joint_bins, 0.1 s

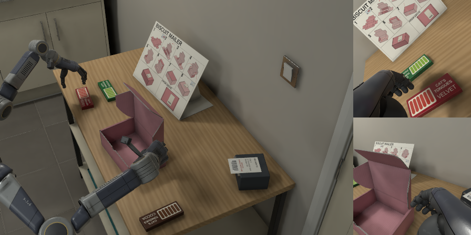R joints 55 69 -72 71 110 -61 -9, 584 -195 1012, -13 62 -77, 92 36 14, 72, tips 15 3 124, 21 91 125, 4 90 125, -13 91 122, -28 92 108. L joints 60 40 -26 81 41 -85 -31, 503 470 908, 0 -3 -100, -100 8 -1, 75, tips 15 -2 125, 21 -91 126, 4 -92 125, -13 -92 122, -27 -94 107. Torso joints 585. Base. Camera 216 -1198 2092, 33 68 -65, 90 -44 0

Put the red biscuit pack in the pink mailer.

122 128 135 113 136 119 117 192 128 128 128 128 128 128 128 128 128 128 128 128 128 128 128 128 128 128 128 128 128 127 197 128 128 128 128 128 128 128 128 128 128 128 128 128 128 128 128 128 128 128
